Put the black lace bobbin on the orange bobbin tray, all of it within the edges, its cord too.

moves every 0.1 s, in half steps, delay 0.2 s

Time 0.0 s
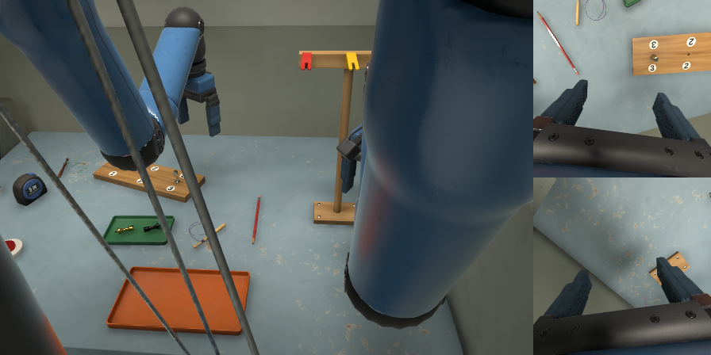C536 R541620395500600500421500561094e527585320 L453620466500600500421500561094e441584390

hold
B499502500
B496506500
B493511500
L496500499 B489516500
B486522500
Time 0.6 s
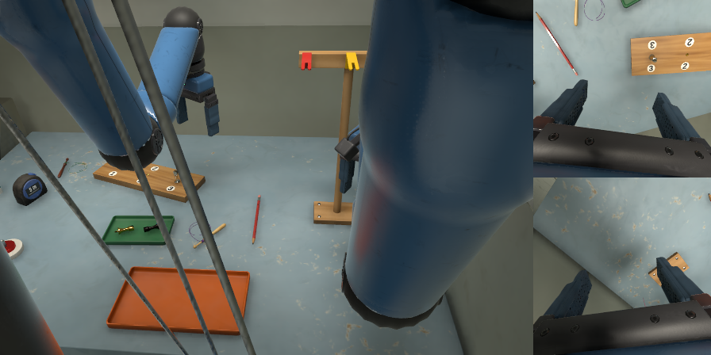C536 R540620395500600500421500561094e526585320 L452620466500600500421500561094e440584391

B483527500
B480531499
B478534499
B476537499
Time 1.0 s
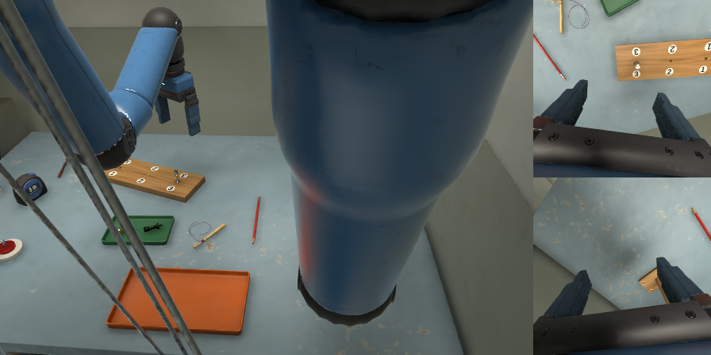C536 R527620397500600500421500561094e515585321 L439620467500600500421500561094e429584391

R498498499 B475538500
B474540500
B474541500
B473541499
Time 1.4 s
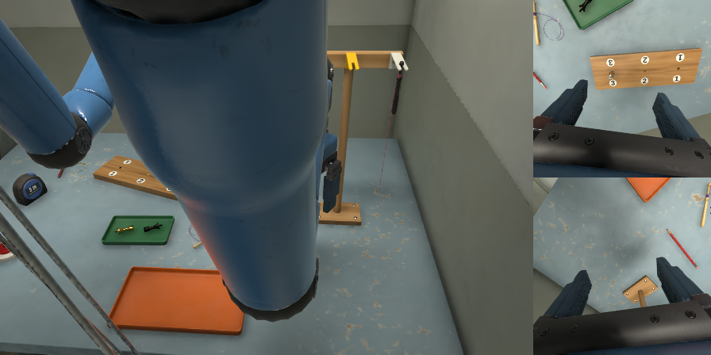C536 R508620398500600500421500561094e496585323 L420620469500600500421500561094e411584393

B474539499
B476537499
B477535500
B479532500
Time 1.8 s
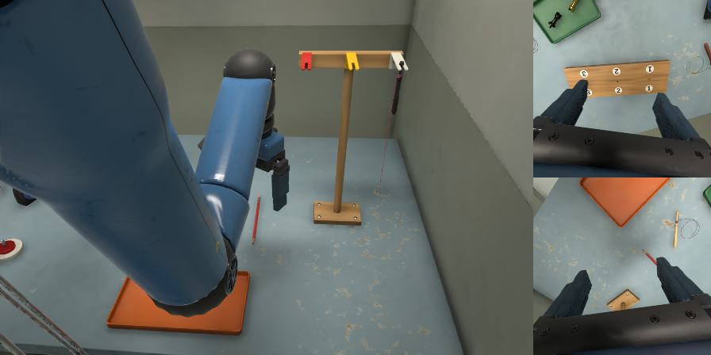C536 R487620400500600500421500561094e475585324 L399620471500600500421500561094e390584395

B482528500
B485523499
B488518500
B491514500
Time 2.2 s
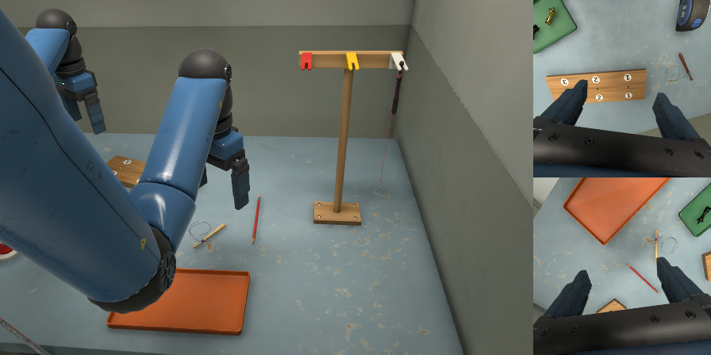C536 R471620401500600500421500561094e458585326 L383620472500600500421500561094e373584396

B495508500
hold
hold
R518498498504500498500
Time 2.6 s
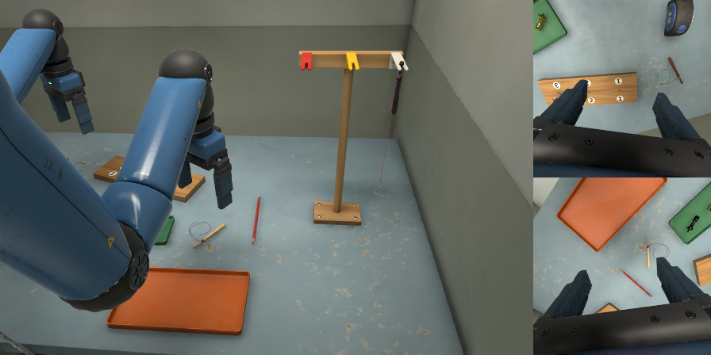C536 R465620401500600500421500562094e451585326 L377620473500600500421500562094e365584397

R531492497508498496500
R540482496514498490500
R545474495519498484500
R553468494524498480500
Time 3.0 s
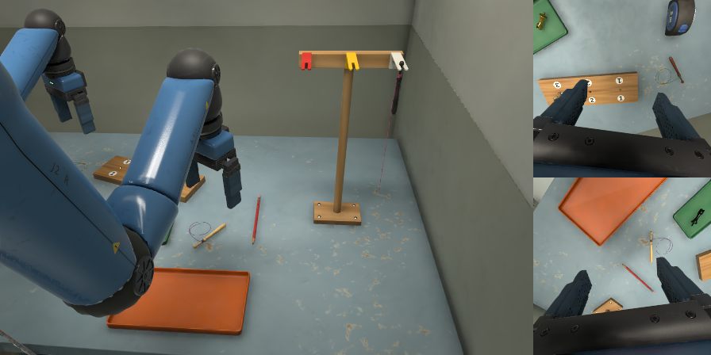C536 R470619401502600504421499561094e451586325 L378620473500600500421500562094e366584397

R562466492528498478500
R565466492529496479500
R565466492529496479500
R563464493531498478500
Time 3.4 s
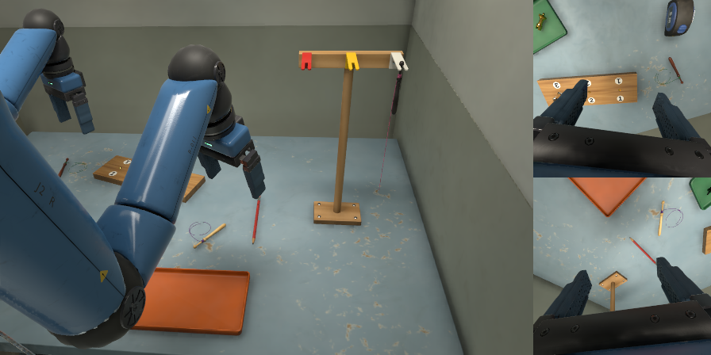C536 R482612400517596523419500559094e451588318 L377620473500600500421500561094e365584397

R562464495531498478494
R559466495531498478500
R559466495531498478486
R561466497529498479500
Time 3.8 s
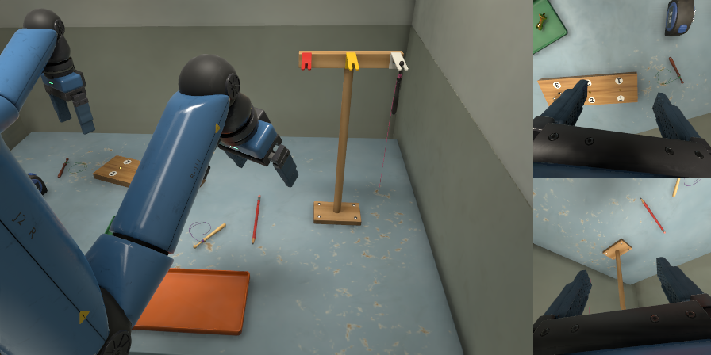C536 R496604399530584545418499557094e450590308 L377620473500600500421500562094e366584397

R561466497529498479487
R560468498531498478500
R559468500532496479492
R559468503531496480500
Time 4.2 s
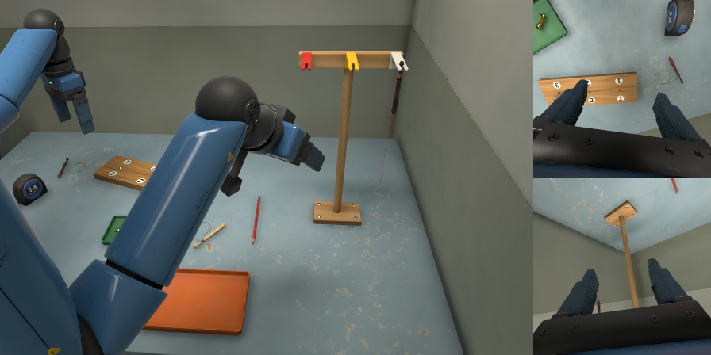C536 R509597398541566562417500556072e447590300 L377620473500600500421500562094e365584397

R559468503531498480492
R560470505531498480500
R560470508532498479492
R561470511532498479500
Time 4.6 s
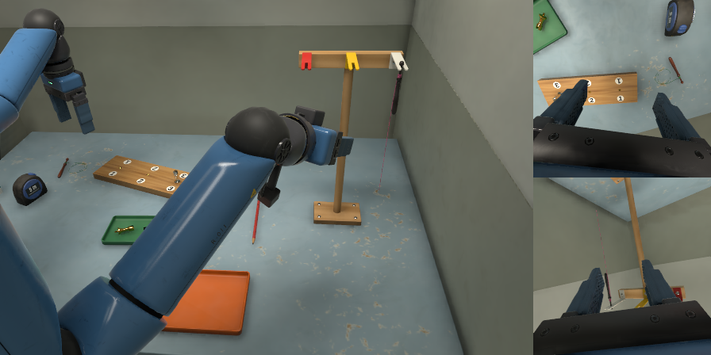C536 R522590398548543577415499553055e445591296 L377620473500600500421500562094e365584397

R558472514531498480493
R553476518529498484500
R548480519525498486492
R539486518518498488500
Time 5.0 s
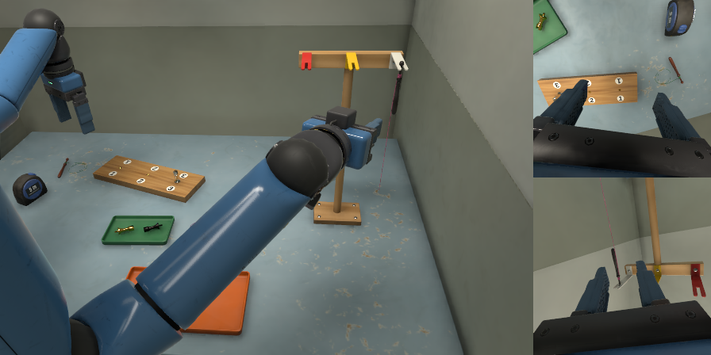C536 R536584401551516585414500551040e447591298 L377620473500600500421500562094e365584397

R528490515513500492500
R516492512508500496500
R507496507504500498500
R502496504
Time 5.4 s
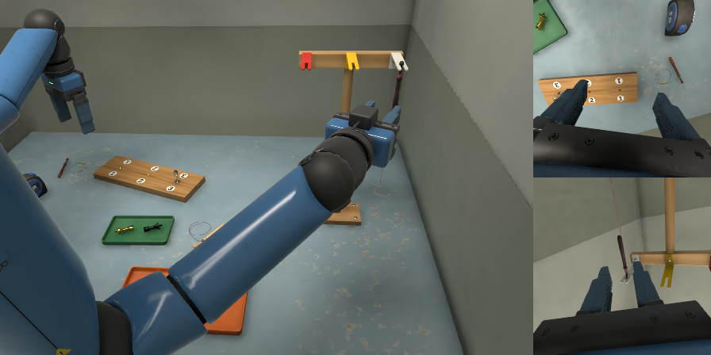C536 R543581405551502586414499551032e453590303 L377620473500600500421500562094e366584397

hold
R500500500
hold
R502500501
R505500511500498500500
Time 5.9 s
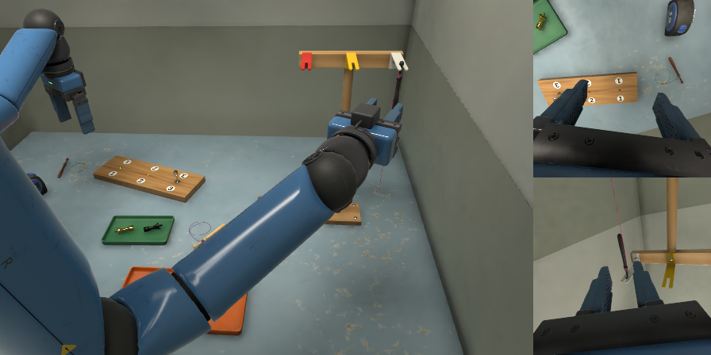C536 R544581406551500586414500551032e454590304 L377620473500600500421500562094e366584397

R510502524500498500496
R520502541
R529500552501500498495
R529500552
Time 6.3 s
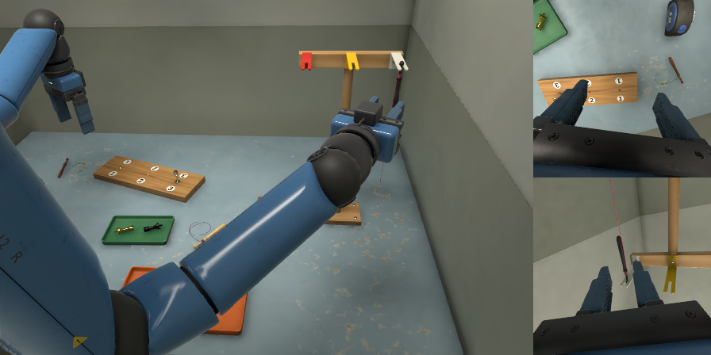C536 R546581410550500587413499550032e456589306 L377620473500600500421500562094e366584397

R526502543498500499495
R516500529
R508498516
hold
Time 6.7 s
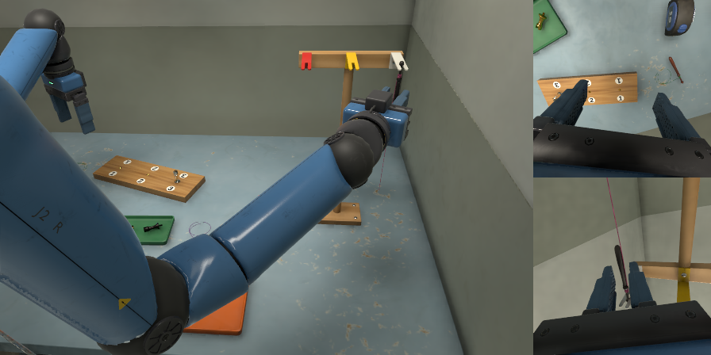C536 R552581420550500587413501550022e464587314 L378620473500600500421500562094e366584397

hold
R501500498500500500495
hold
R500500500500500500495
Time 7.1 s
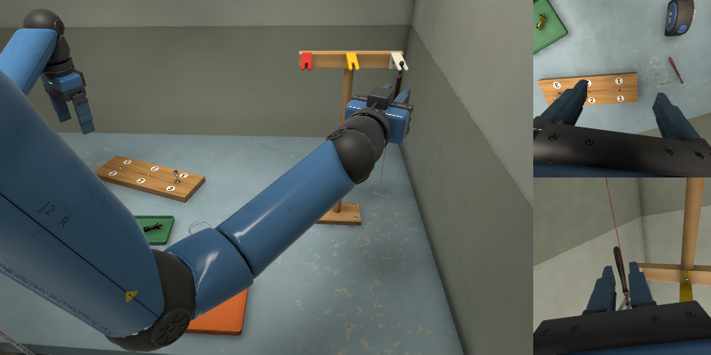C536 R553581422550500587413501550018e465586316 L377620473500600500421500562094e366584397

hold
R498498499502500501497
hold
R500500500500500500497
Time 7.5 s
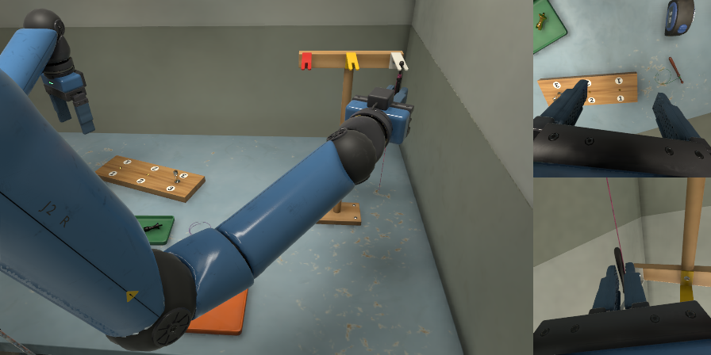C536 R553581422550500587413500550009e465586316 L377620473500600500421500562094e366584397

R500500500
hold
hold
hold
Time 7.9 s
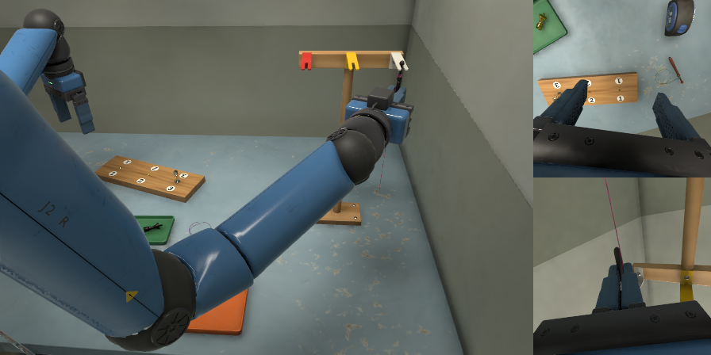C536 R553581422550500587413500550007e465586316 L377620473500600500421500562094e366584397

hold
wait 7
R499498494
R499498487
R497496476
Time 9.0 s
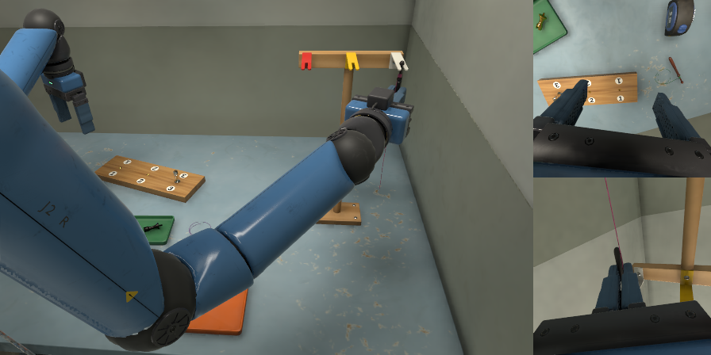C536 R553581422550500587413500550007e465586316 L377620473500600500421500562094e366584397

R493496465
R483496454499498502500
R474496447496498502500
R449498444489498505500
